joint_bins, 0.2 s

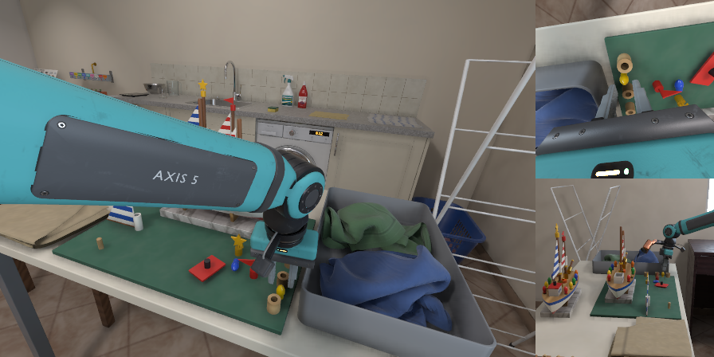R joints 24 2 109 7 60 -37, 645 -236 68, 17 3 -98, -17 99 0, 28. Base. Camera 276 -338 443, 86 33 -40, 38 -92 5

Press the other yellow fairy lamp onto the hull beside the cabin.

128 129 129 128 126 128 64 128 128 128
